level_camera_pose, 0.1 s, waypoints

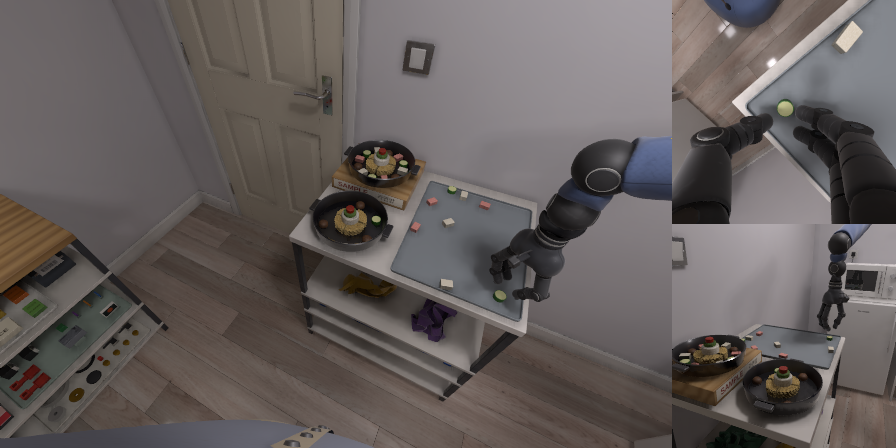R 435 659 387, 0 100 0, -36 0 93, 27, tips 0 -26 177, 15 24 178, -15 24 178. Camera 736, 0 75 67, 100 1 0
R609665347500600500464500593027t500500500i500500500m500500500

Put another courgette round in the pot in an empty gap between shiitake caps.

R608667347501600500464501593033t500496500i500504500m500504500
